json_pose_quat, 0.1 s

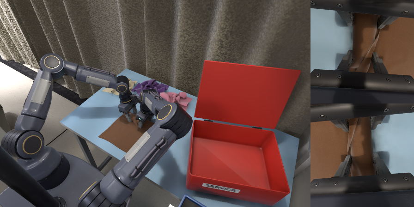R 522 -29 19, 1 19 -98, 100 0 1, 52. L 523 47 18, 0 -19 -98, -100 0 0, 45. Base. Camera -18 -448 868, 59 37 -72, 54 -84 0
{"right": {"position": [0.522, -0.029, 0.019], "rotation": [0.066, -0.702, -0.706, -0.070], "gripper": 0.052}, "left": {"position": [0.523, 0.047, 0.018], "rotation": [0.066, 0.704, -0.703, 0.068], "gripper": 0.045}, "base": [0.000, 0.000, 0.000]}

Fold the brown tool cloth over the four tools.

{"right": {"position": [0.521, -0.029, 0.018], "gripper": 0.049}, "left": {"position": [0.523, 0.047, 0.017], "gripper": 0.043}}
